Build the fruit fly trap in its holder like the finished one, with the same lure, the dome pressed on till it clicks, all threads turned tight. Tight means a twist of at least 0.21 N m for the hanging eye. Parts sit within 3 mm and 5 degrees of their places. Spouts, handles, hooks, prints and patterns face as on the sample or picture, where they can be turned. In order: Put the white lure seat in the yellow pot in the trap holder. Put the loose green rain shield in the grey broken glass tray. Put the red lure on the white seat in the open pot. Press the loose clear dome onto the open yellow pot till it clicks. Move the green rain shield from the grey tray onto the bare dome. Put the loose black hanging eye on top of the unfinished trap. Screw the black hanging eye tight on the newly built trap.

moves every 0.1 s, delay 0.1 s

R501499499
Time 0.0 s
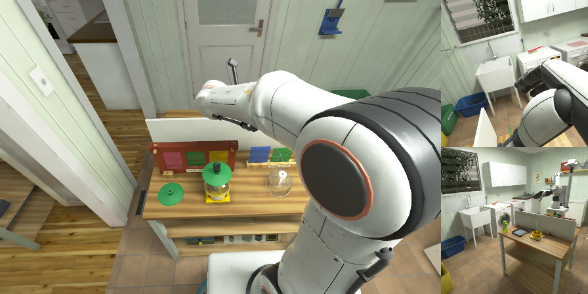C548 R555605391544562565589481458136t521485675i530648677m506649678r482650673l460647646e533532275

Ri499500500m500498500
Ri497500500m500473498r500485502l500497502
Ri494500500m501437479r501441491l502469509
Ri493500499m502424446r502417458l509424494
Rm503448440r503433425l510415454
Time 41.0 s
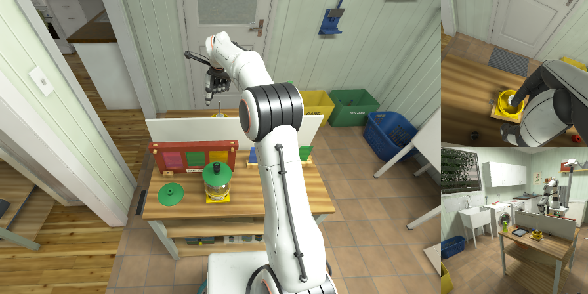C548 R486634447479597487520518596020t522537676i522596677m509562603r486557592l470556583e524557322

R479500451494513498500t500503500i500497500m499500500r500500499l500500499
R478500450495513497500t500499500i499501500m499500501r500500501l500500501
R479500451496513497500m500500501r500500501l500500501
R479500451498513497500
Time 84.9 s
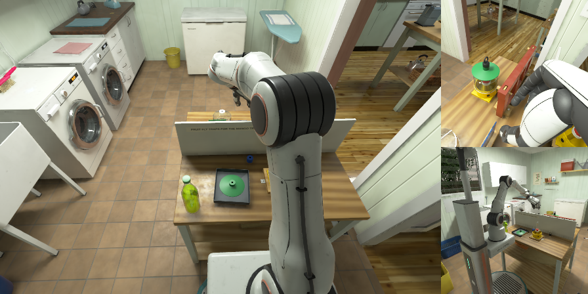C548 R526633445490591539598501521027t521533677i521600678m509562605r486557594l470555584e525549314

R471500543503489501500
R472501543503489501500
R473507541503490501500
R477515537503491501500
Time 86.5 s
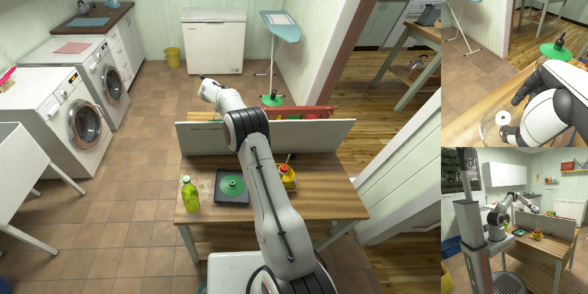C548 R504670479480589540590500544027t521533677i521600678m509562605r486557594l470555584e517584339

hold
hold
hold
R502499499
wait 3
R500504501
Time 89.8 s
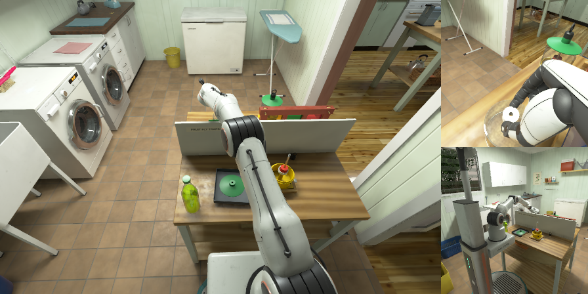C548 R502677482480589540590500544013t521541677i522590678m510561594r486558584l470557576e516592342

R501460499m500501499r500502498
R501451499
R501447499
R501447499
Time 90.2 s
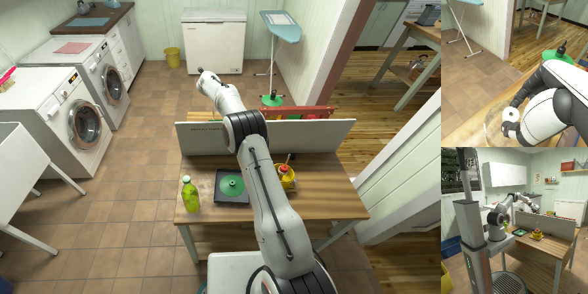C548 R502658482480589540590500544014t521541677i522590678m510563593r486560582l469558575e517584339

R501447499
R501447499
R502447497
R505449492500501500500
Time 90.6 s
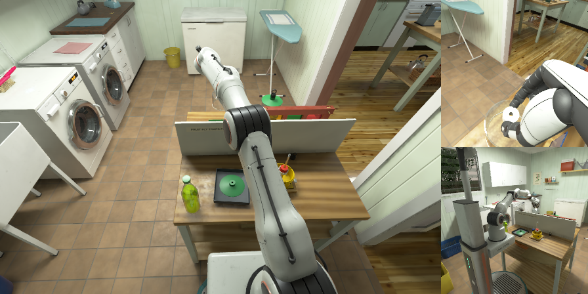C548 R502638482480589540590500544014t521541677i522590678m510563593r486560582l469558575e517581338

R510452485500503500500
R516464475500506500500
R522477467500508500500
R526487460500509500500
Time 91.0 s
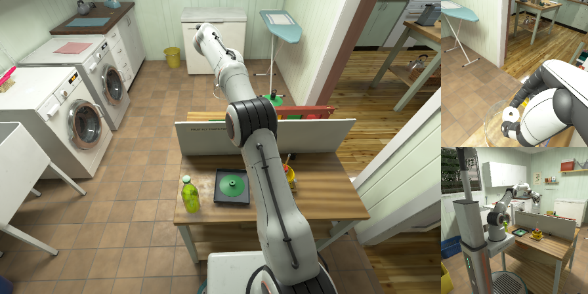C548 R506618476482589541592500540014t521541677i522590678m510563593r486560582l469558575e519571333

R528494456499510500500
R529499455499511500500
R529500456499511499500
R530501455499511499500
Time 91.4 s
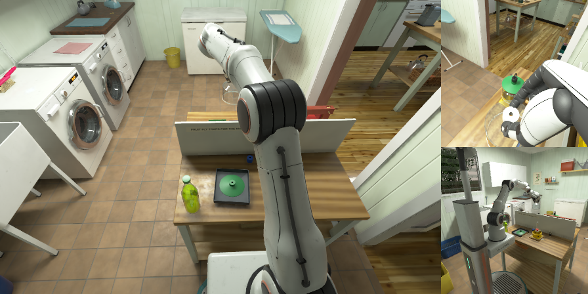C548 R519615456488589544597501524014t521541677i522590678m510563593r486560582l469558575e525550314

R530500454498512500500
R530500455498512500500
R529500454498511499500
R529501455499511499500
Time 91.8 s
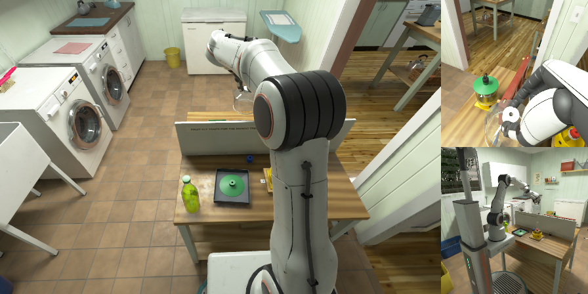C548 R531615439494589545600501510014t521541677i522590678m510563593r486560582l469558575e528542304

R529500455499511500500
R529500456498511500500
R530500455498512500500
R529500455499512499500
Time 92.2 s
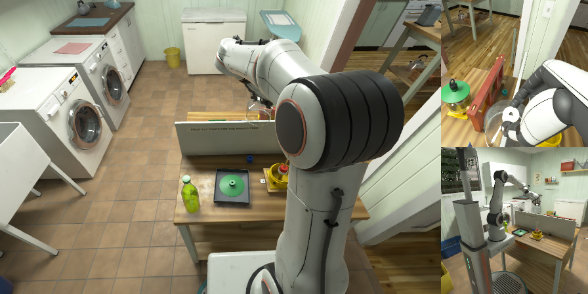C548 R545615418502589545600502492014t521541677i522590678m510563593r486560582l469558575e533535288

R529500455499511499500
R529500455499511500500
R529500455499512500500
R529500456499512499500
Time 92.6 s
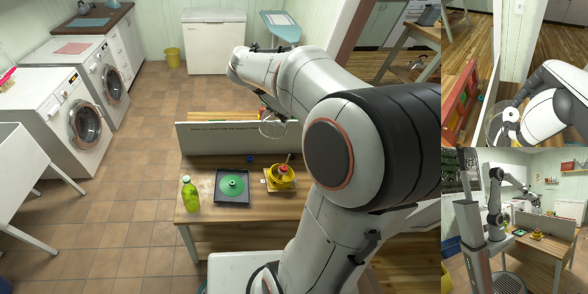C548 R558616399509589545597502476014t521541677i522590678m510563593r486560582l469558575e537532275

R529501456498511499500
R523507465498509500500
R517515475499507500500
R509518487499504499500
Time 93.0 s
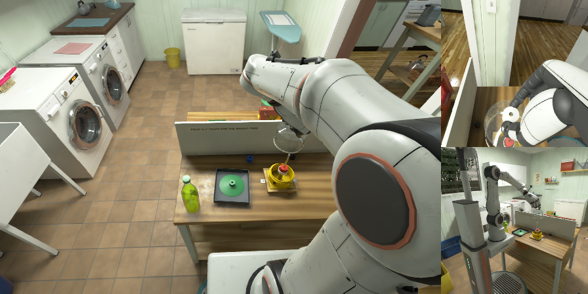C548 R568617383515589542593502464014t521541677i522590678m510563593r486560582l469558575e538531267

R503516495
R500510499
hold
hold
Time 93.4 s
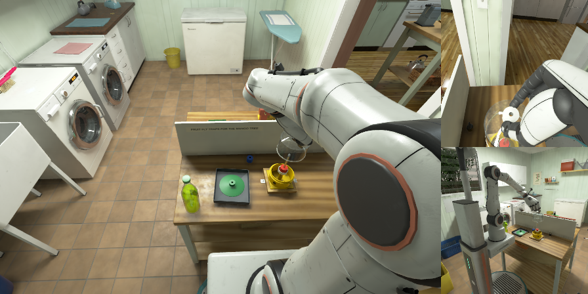C548 R571624380517590541592501460014t521541677i522590678m510563593r486560582l469558575e538531267

R501499499
R501500499
R501506499
R500514499
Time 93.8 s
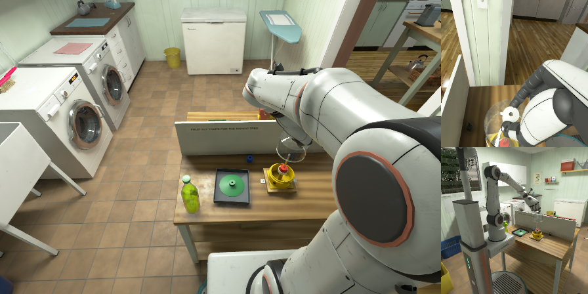C548 R571624380517590541592501460014t521541677i522590678m510563593r486560582l469558575e538531268

R500522499
R501527499500500501500
R501530499t501506499
R501529499
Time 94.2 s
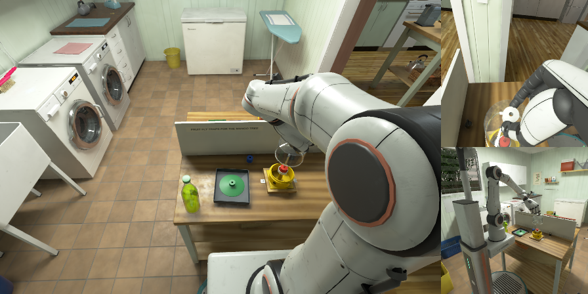C548 R571633380517590541592501460014t521541677i522590678m510563593r486560582l469558575e538531272

R501526499
R500522499
R500516498500500501500
R500511499
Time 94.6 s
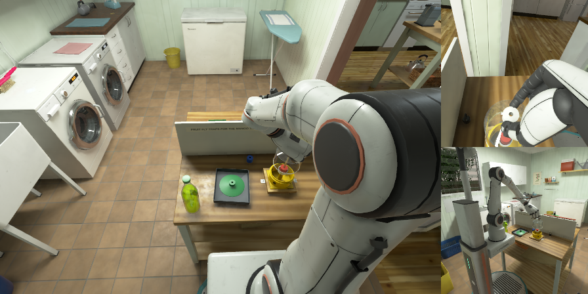C548 R571646380516590541592501460014t521541677i522590678m510563593r486560582l469558575e537532279

R500510499
R500510499
R500510499
R501510499
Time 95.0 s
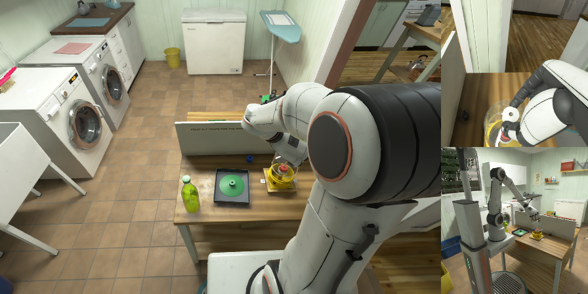C548 R571651380516590541592502460014t521541677i522590678m510563593r486560582l469558575e537533282

R501510499
R500510499
R500510499
R500510499
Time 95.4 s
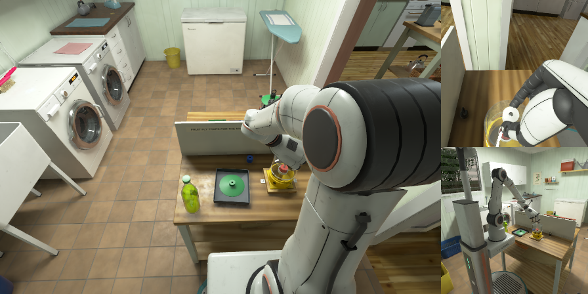C548 R571656380516590541592502460014t521541677i522590678m510563593r486560582l469558575e537534284

R500510499
R500510500
R501509500
R501508499
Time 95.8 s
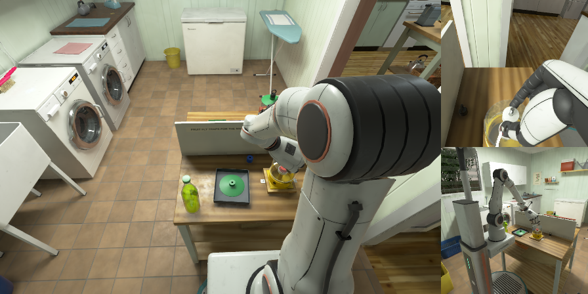C548 R571660380516590541592502460014t521541677i522590678m510563593r486560582l469558575e536535288

R500505498
R500502499
hold
hold
R500507499
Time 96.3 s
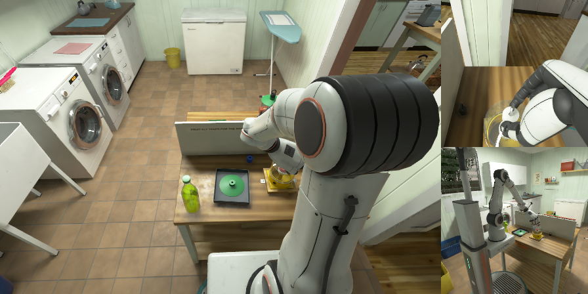C548 R571662380516590541592502460014t522541677i522590678m510563593r486560582l469558575e536535290

R500512499
R500516499
R500519500
hold
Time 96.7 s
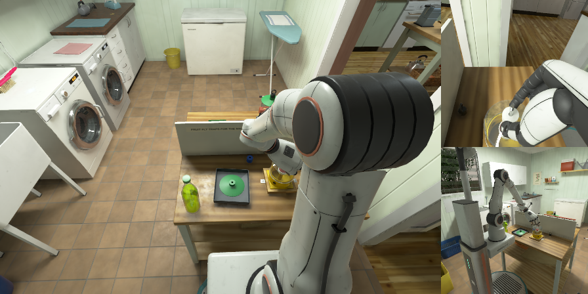C548 R571663381517589541592501460014t522540677i523589678m510563593r486560582l469558575e536536291

hold
R501513501
R501506501
R501500501
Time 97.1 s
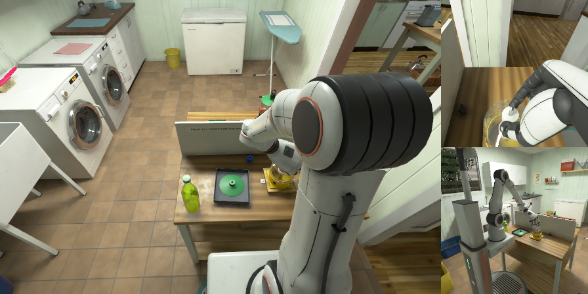C548 R571663380517589541592501460014t523540677i523589678m510563593r486560582l469558575e536535291

R501496500
R501495499
hold
hold
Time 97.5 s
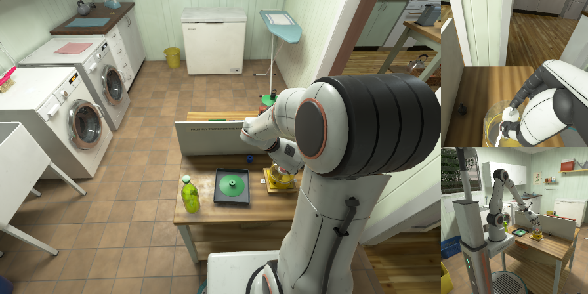C548 R571662380516590541592502460014t521541677i522590678m510563593r486560582l469558575e536535289

hold
R500500500t501509497i501490497m499501499
R500502500t501507498i501492498m500501499l500501499
Rt500502500i500497500m500499500l500500499
Rt500500501i500501500m500499501l500499500
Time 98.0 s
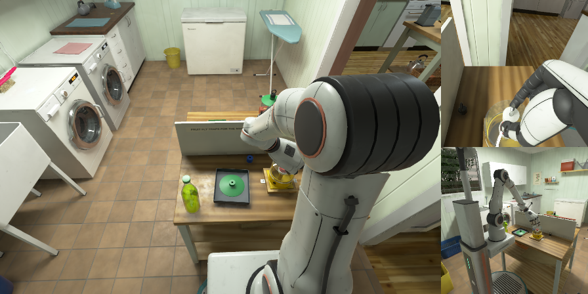C548 R571662380516590541592502460014t521541677i522589678m509563592r486560582l469558575e536535289

Rt500499500i500502500l500499501
Rt500498500i500503500
Ri500503500
Rt501495500i500506500m500500502r500499502l501500502
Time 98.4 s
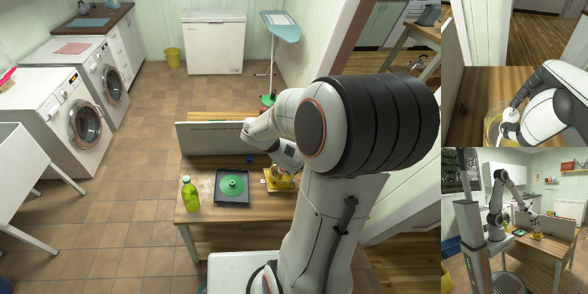C548 R571662380516590541592502460017t521539677i522592678m509562593r486560582l469557575e536535289

Ri500506500m500498505r500500504l501499505
Rm500497506r500500505l501499505
Ri500501500m500498506r499500505l501499506
Rm500500503l501498504
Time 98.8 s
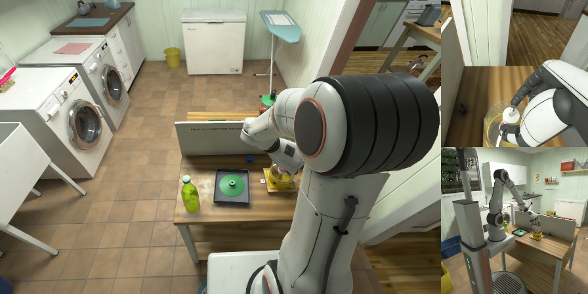C548 R571662380516590541592502460023t522534677i522599678m509560599r486559587l469556580e536535289

Rm500500503r500500503l500500503
Rm500501503r500500503l500500502
Rt500501500r500499502
R500498499m499501502r500499502
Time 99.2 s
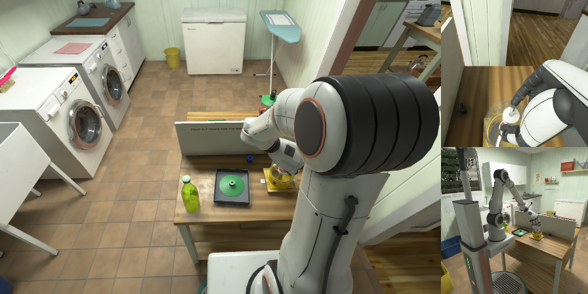C548 R571662380516590541592502460024t522534677i522599678m509560603r486559592l469556584e536535289

R500491499m499501502r500499501
R500483499r500499501
R499472499m500501502r500499501
R495465499500501500500i500499500m500501501
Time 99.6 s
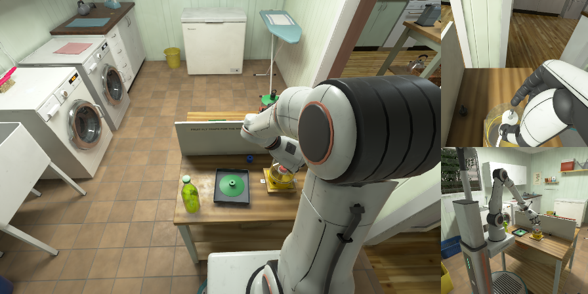C548 R571655380516590541592502460023t522535677i522599678m509561605r486558593l469555584e537534284

R480470496499502500500i499499500
R464482493498503501500
R453493493497504501500
R448500492497505501500
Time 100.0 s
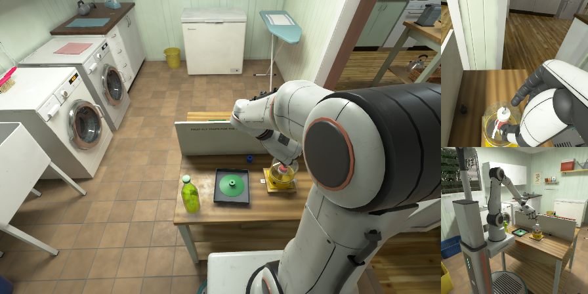C548 R560646378516591539590502457024t522535677i521599679m509562605r486557594l469555584e536533280

R446504491497505502500
R447504491497505502500
R447504491497504502500
R447505491497504502500
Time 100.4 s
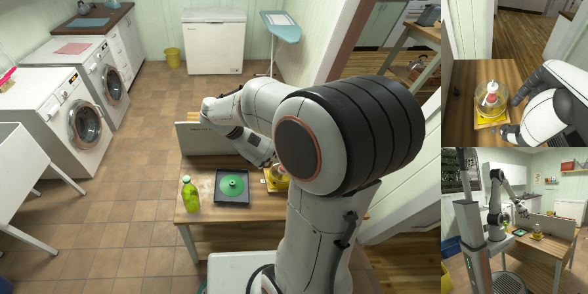C548 R536647374518593533587501450024t522535677i521599679m509562605r486557594l469555584e530534285

R448509491497505503500
R452515491497504503500
R463528493498503502500
R476541495499502502500
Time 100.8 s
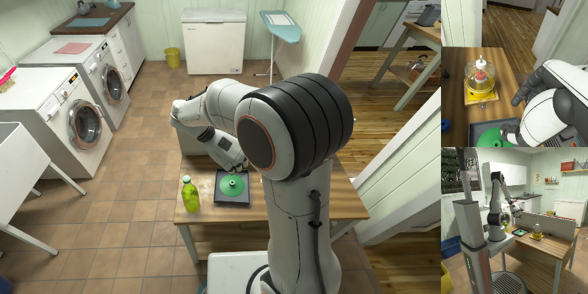C548 R515653370518594528583501444024t522535677i521599679m509562605r486557594l469555584e521538292

R488550497
R497552499
R502549501
R504543502
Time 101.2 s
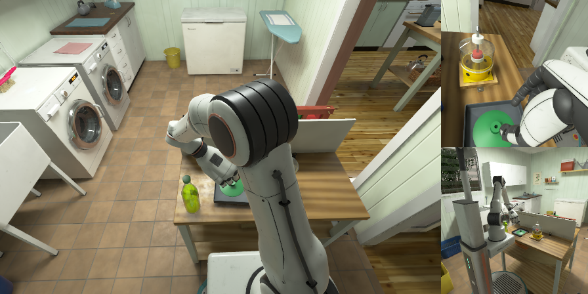C548 R510677369519594528582500443024t522535677i521599679m509562605r486557594l469555584e510547305

R505531503
R504518503
R503508502
hold
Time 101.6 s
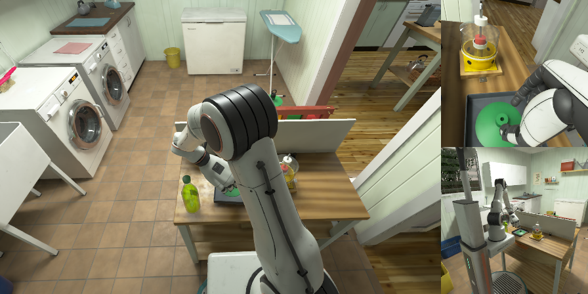C548 R511686371518594527582501443024t522535677i521599679m509562605r486557594l469555584e508551309

hold
hold
R502506500
R504513502
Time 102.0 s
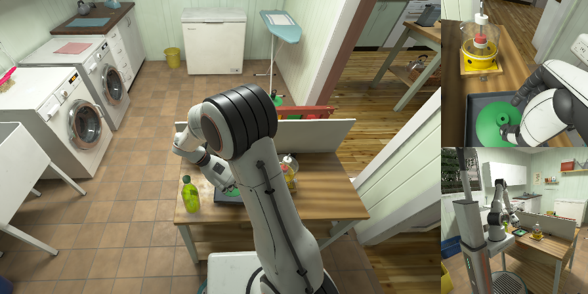C548 R511688371517595527582501443024t522535677i521599679m509562605r486557594l469555584e508552311

R505516504
R505516504
R504514503
R503510501
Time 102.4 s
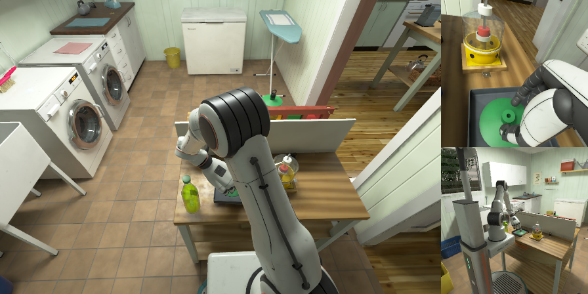C548 R513694373518595527582501443024t522535677i521599679m509562605r486557594l469555584e507556314

R502505500
hold
hold
Rt500504500i500495500
Rt500507500i500493500
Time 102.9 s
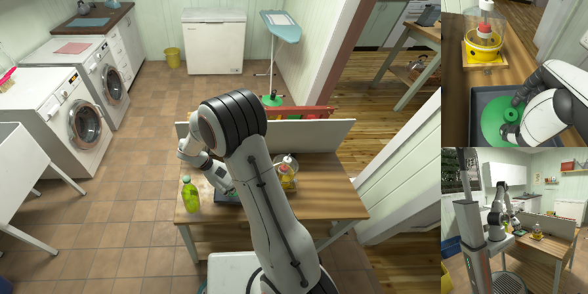C548 R513696373518595528582501443023t522535677i521599679m509562605r486557594l469555584e506557316

Ri500493499
Rt499506499i500493499
Rt499505500i500494500
Rt500504500
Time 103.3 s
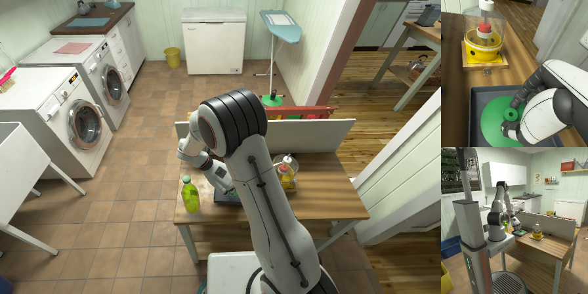C548 R513696373518595527582501443011t521543677i522590678m509562605r486557594l469555584e506557316

Rt500501500i500499500
Rt501504498i501496498m500500498r500500498l501500498
Rt501505498i501495498m500499495r500500496l501501496
Rt501507498i501493498m500500495r500500496
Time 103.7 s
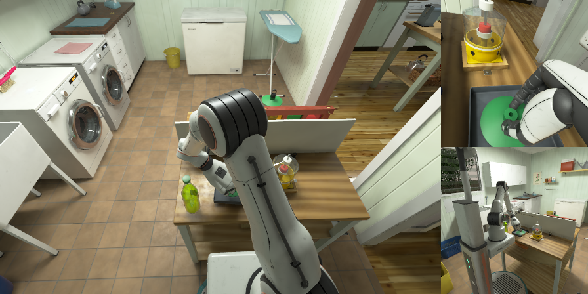C548 R513696373518595527582501443010t521544677i522589678m509562605r486557593l470555584e506557315

Rm500500495r500500496l501501496
Rm500500496r500500496l501501497
Rm500500496r500501496l500501497
R501498500m500500496r500501496l500501497
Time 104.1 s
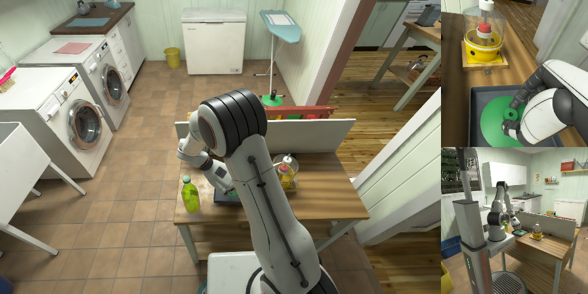C548 R513696373518595527582501443009t521544676i522588678m509562598r486557587l470557579e506557316

R501492500
R501483499m500501497r500502498
R501471499
R501461499
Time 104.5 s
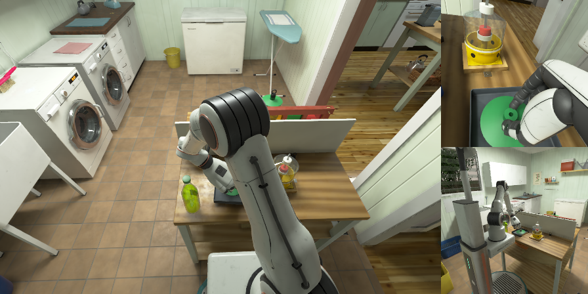C548 R513691373517595528582501443010t521544676i522588678m509563594r486559583l470558576e508553312

R501453499
R501448500
R501448500
R502447500
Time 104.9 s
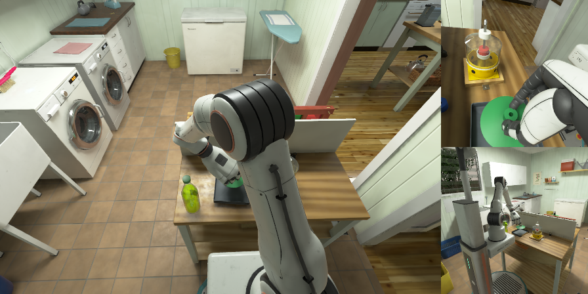C548 R513671373517595528583502444010t521544676i522588678m509563593r486560583l470558576e515544302

R507448500500500499500
R514452501500499499500
R525461503500497499500
R537471504500496499500
